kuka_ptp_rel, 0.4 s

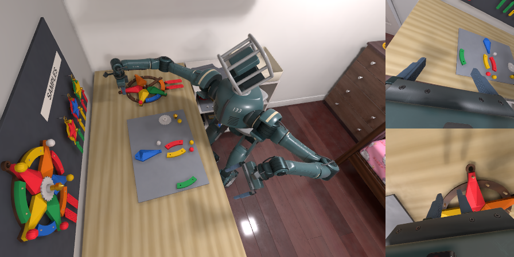R joints 79 79 -64 62 -100 102 10, 402 -641 80, 0 -1 -100, -47 -88 1, 34. L joints 112 94 -86 128 -76 61 -169, 413 294 213, 62 -45 -64, -49 -86 13, 110. Torso joints 257. Base. Camera 807 395 1077, -43 -40 -81, -73 68 5

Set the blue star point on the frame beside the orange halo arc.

R: PTP_REL {A1 -2.71, A2 -0.22, A3 1.05, A4 18.41, A5 4.20, A6 0.41, A7 18.68}
